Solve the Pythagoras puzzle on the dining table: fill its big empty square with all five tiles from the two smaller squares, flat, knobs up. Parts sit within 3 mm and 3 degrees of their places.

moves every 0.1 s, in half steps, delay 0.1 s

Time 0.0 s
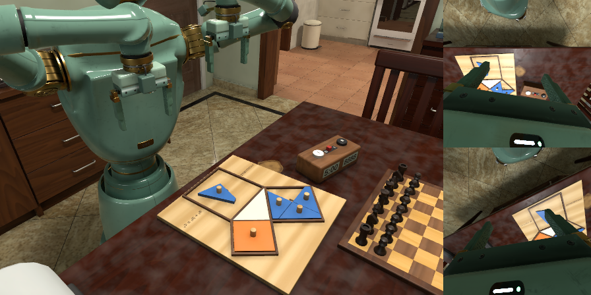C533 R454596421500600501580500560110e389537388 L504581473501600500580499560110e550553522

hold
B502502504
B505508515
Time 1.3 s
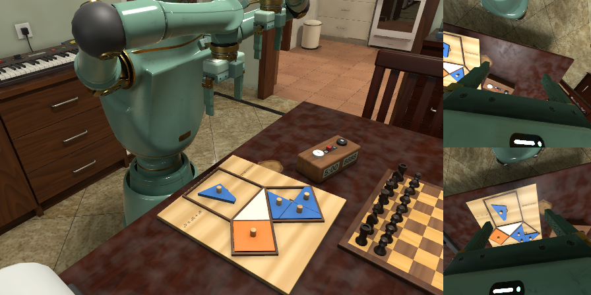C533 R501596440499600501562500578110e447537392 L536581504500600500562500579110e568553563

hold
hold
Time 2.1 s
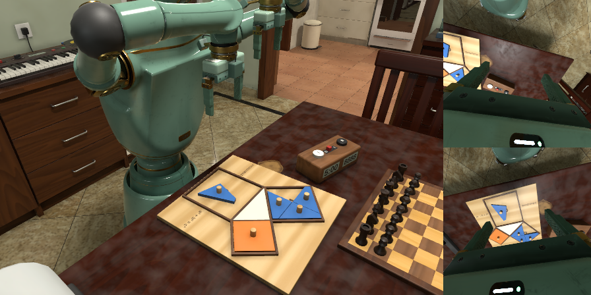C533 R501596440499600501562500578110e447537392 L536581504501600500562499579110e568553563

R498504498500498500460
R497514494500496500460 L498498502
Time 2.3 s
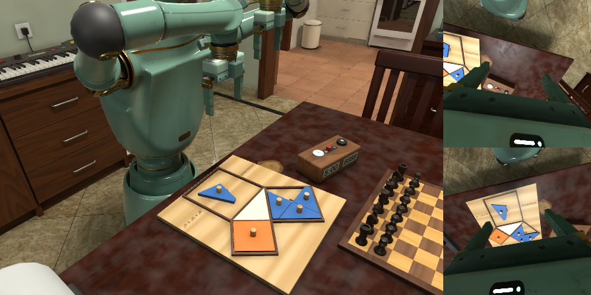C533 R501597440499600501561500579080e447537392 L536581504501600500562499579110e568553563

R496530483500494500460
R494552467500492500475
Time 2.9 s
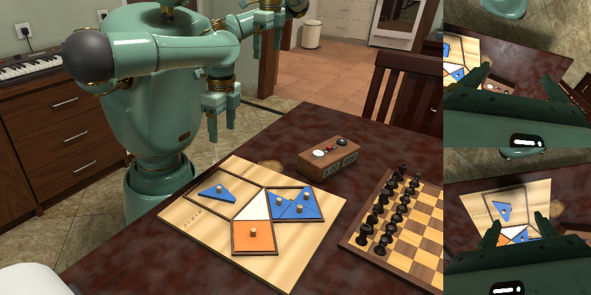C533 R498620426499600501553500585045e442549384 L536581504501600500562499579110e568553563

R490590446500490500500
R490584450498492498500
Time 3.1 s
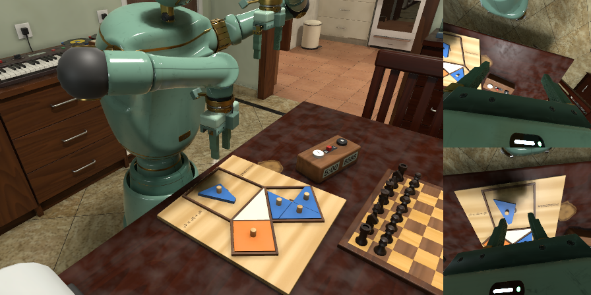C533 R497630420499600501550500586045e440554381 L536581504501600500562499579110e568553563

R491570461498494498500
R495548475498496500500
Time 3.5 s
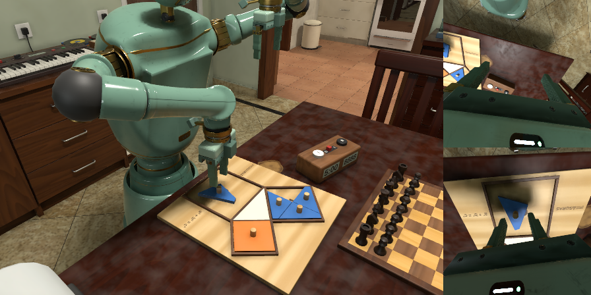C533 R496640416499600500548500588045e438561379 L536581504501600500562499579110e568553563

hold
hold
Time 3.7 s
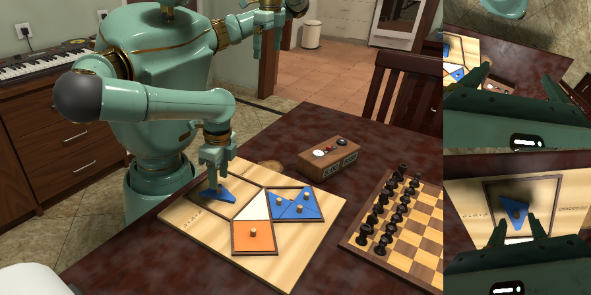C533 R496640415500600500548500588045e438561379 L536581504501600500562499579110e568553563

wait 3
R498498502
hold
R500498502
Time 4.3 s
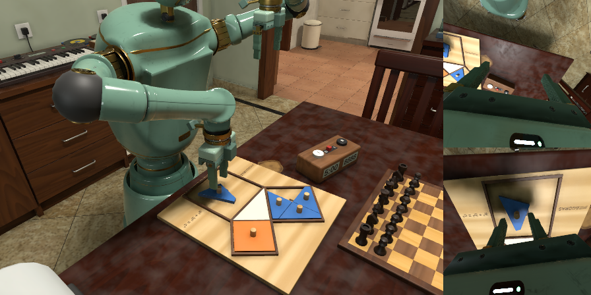C533 R496640415500600500548500588045e438561379 L536581504501600500562499579110e568553563

hold
hold
R500506500500498498488
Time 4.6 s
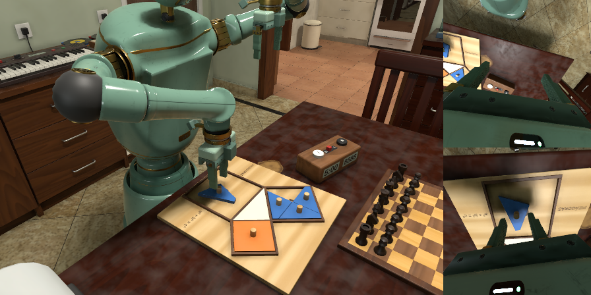C533 R496640416500600500548500588045e438561379 L536581504501600500562499579110e568553563

R500514498
R498522498500500500500
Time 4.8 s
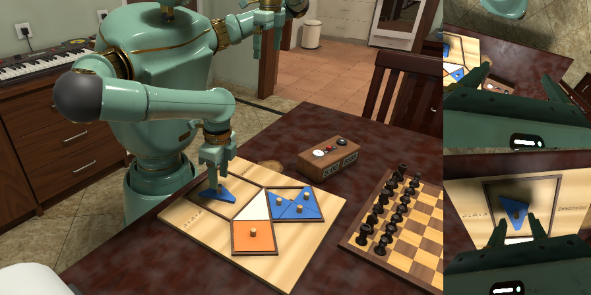C533 R496641415501600500547500588033e438562379 L536581504501600500562499579110e568553563

R498528500
R500524500
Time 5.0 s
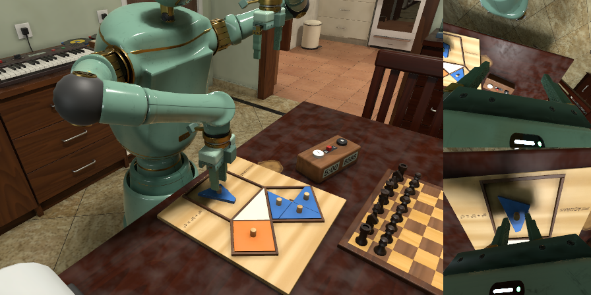C533 R496643415500600500548500588033e439563379 L536581504501600500562499579110e568553563

R500516500
hold
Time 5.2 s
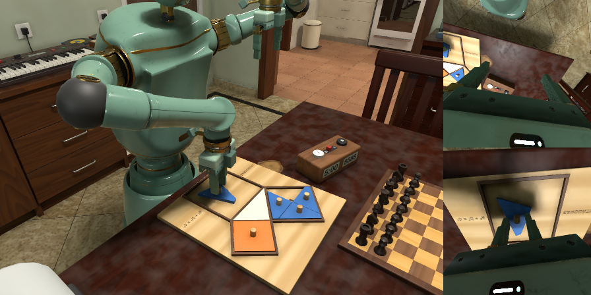C533 R496646415500600500548500588033e439564379 L536581504501600500562499579110e568553563

R500500500500500500467
R500498500
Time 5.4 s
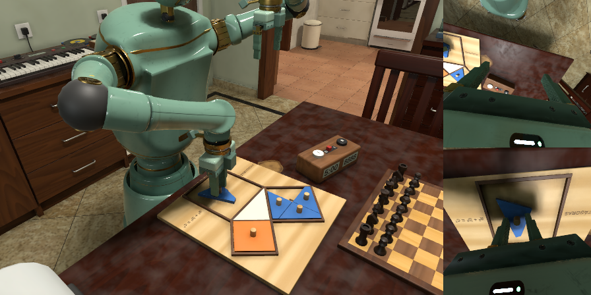C533 R496647415500600500548500588032e439564379 L536581504501600500562499579110e568553563

hold
hold
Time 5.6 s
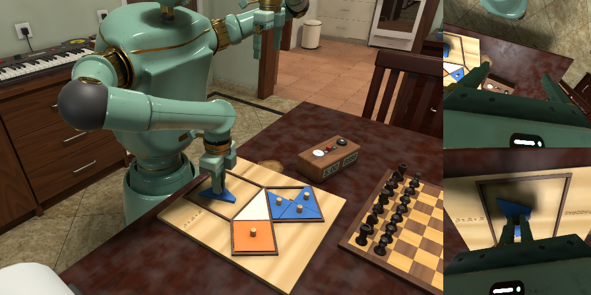C533 R496647415500600500548500588012e439564379 L536581504501600500562499579110e568553563

hold
R500490500
R500480500
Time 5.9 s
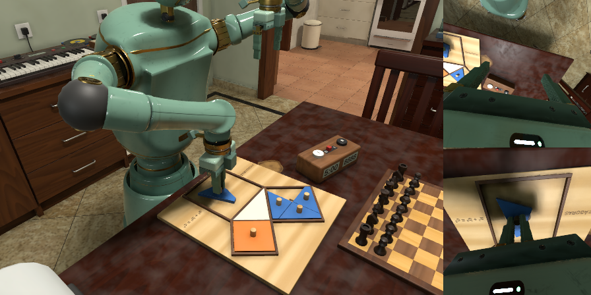C533 R496646415500600500548500588012e439564379 L536581504501600500562499579110e568553563

R500468502
R502462502500502500500
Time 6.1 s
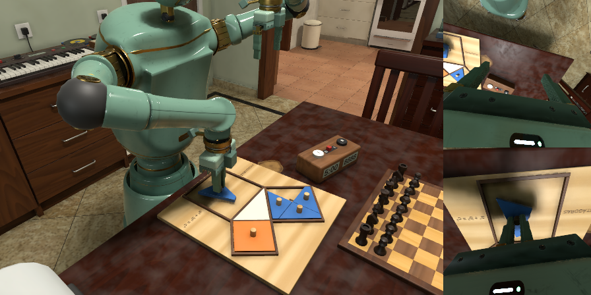C533 R496644415500600500548500588012e439562379 L536581504501600500562499579110e568553563

R510462503500514500500
R518470504500530500500
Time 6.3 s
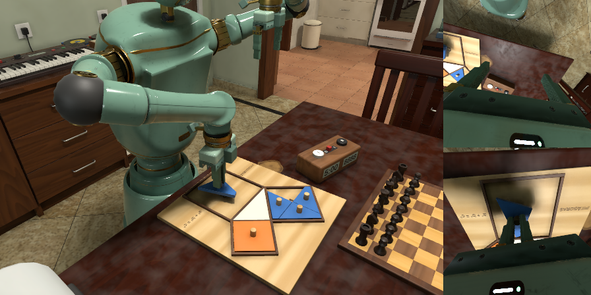C533 R496639415500600500549500587012e439560379 L536581504501600500562499579110e568553563

R528478503500544500500
R534486506500552500500
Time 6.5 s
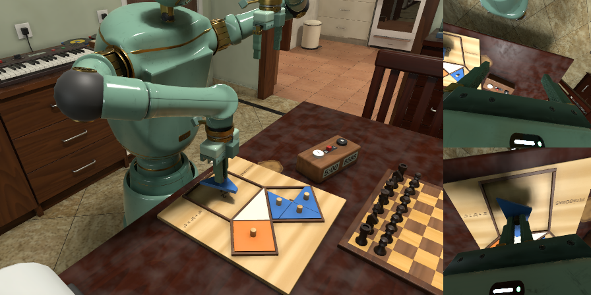C533 R499637416500600500561500579012e441560380 L536581504501600500562499579110e568553563

R535492506500560498500
R535496506500564498500e529502510
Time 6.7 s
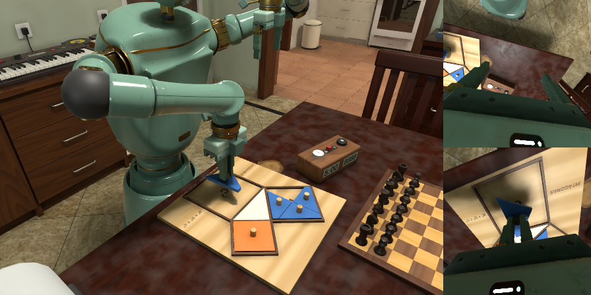C533 R503635416500600500576500565012e444560381 L536581504501600500562499579110e568553563

R535500506502566500500
R535502508500568498500
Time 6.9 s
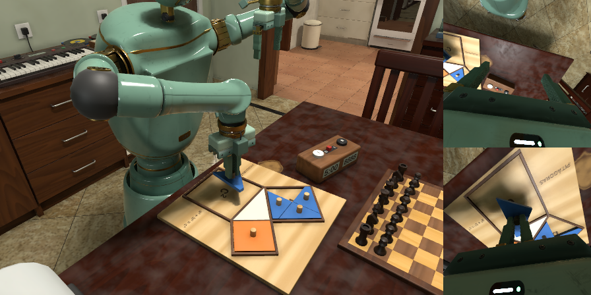C533 R508635417500600500592500538012e448561382 L536581504501600500562499579110e568553563

R532506506500564498500
R526510505500558498500
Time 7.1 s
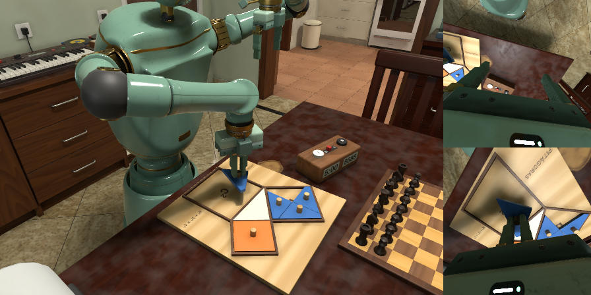C533 R511636418500600500598500520012e451562383 L536581504501600500562499579110e568553563

R520514504500550500500
R516516504500540500500
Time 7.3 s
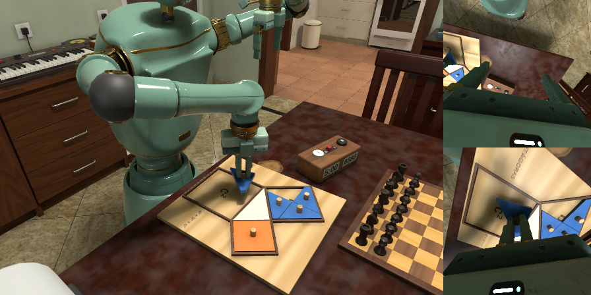C533 R513637418500600500600500499012e453564384 L536581504501600500562499579110e568553563

R510520501500522498500
R502522502
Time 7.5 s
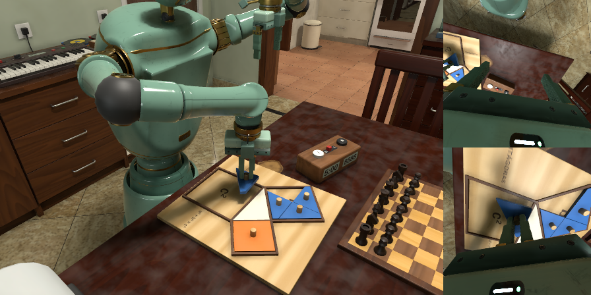C533 R515640418500600500599500485012e454566384 L536581504501600500562499579110e568553563

R498514502
R498504502500500500500
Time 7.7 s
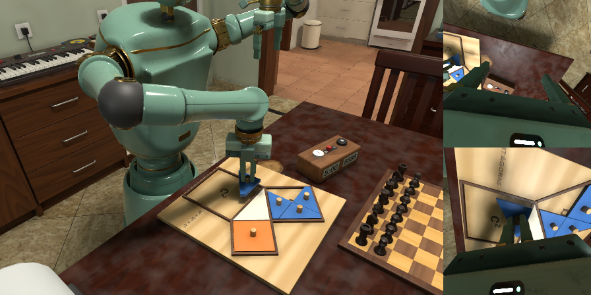C533 R515642418500600500599500485012e454567384 L536581504501600500562499579110e568553563

hold
R500498500
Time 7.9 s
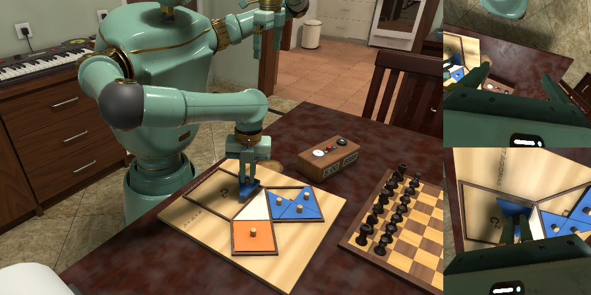C533 R515642418500600500599500485012e454567384 L536581504501600500562499579110e568553563

hold
R500504500
R500510498
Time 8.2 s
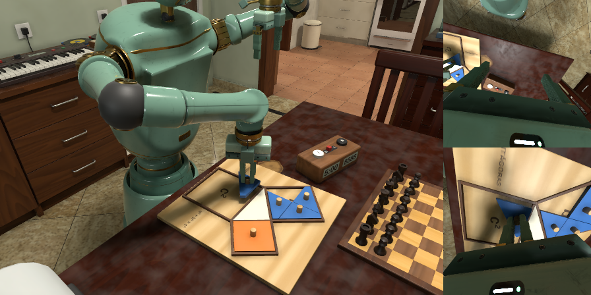C533 R515642418500600500599500485012e454567384 L536581504501600500562499579110e568553563

R500514498500500502500
R500514500
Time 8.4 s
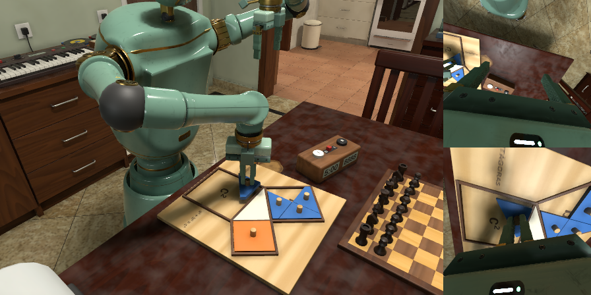C533 R515644418500600500599500485012e455568384 L536581504501600500562499579110e568553563

R502512502
R506508501
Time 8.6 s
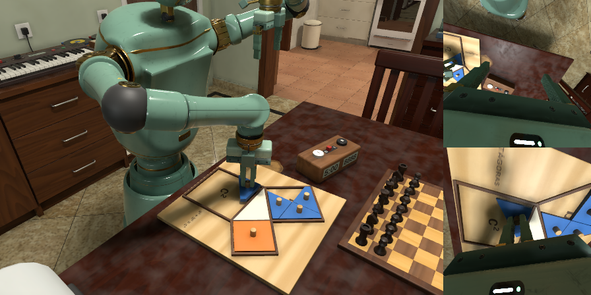C533 R516646418499600500599501485012e456569384 L536581504501600500562499579110e568553563

R506506501
R506504503
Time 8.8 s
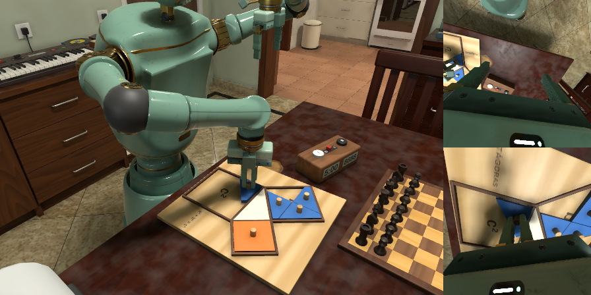C533 R516646418499600500599501485012e456570385 L536581504501600500562499579110e568553563

hold
hold
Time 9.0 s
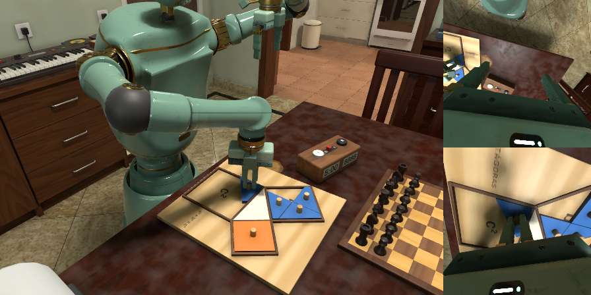C533 R517647418499600500599501485012e457570385 L536581504501600500562499579110e568553563

hold
R502498500500500498517
hold
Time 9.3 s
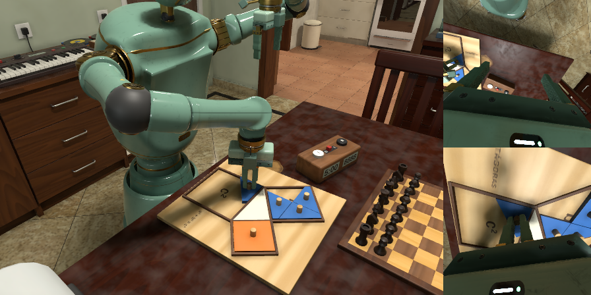C533 R517647418499600500599501485018e457570385 L536581504501600500562499579110e568553563

hold
hold
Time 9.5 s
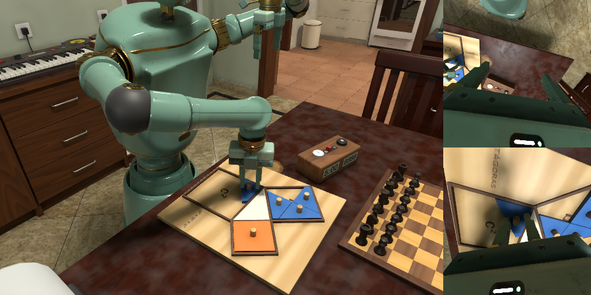C533 R517647418500600500599500485029e457570385 L536581504501600500562499579110e568553563

R498494500500500500516
R498482500
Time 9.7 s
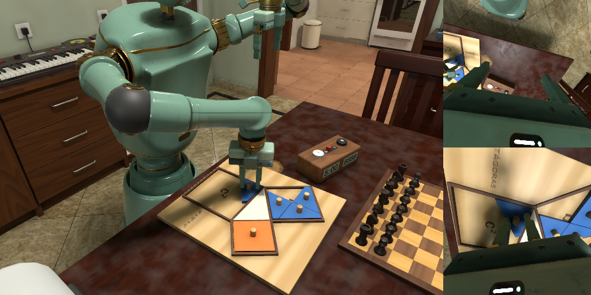C533 R517646418500600500599500485045e457570385 L536581504501600500562499579110e568553563

R507470495500498500500
R518460486500494500500
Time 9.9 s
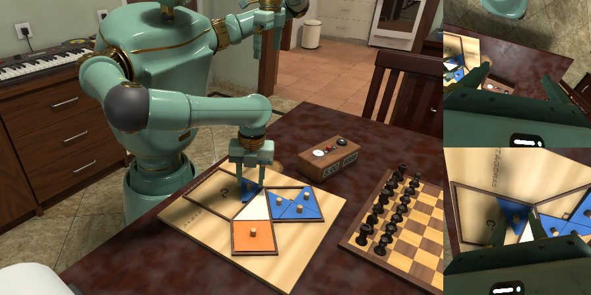C533 R517643418500600500599500486045e456568385 L536581504501600500562499579110e568553563

R533464474500486500500
R549480462498478500500
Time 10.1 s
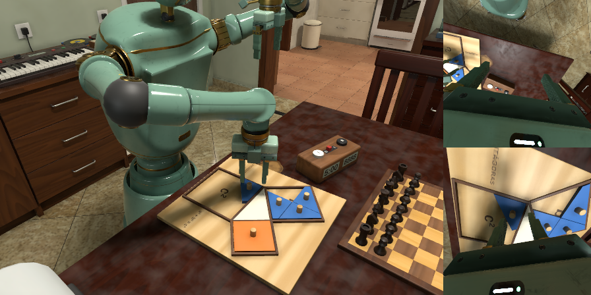C533 R522639414500600500600500493045e457566386 L536581504501600500562499579110e568553563

R556494454500472500500
R558498453500468500500
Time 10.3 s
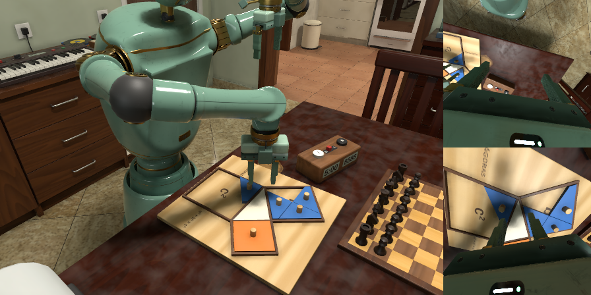C533 R527638410500600500600500501045e461566388 L536581504501600500562499579110e568553563

R558500451500466498500
R558502453498466498500
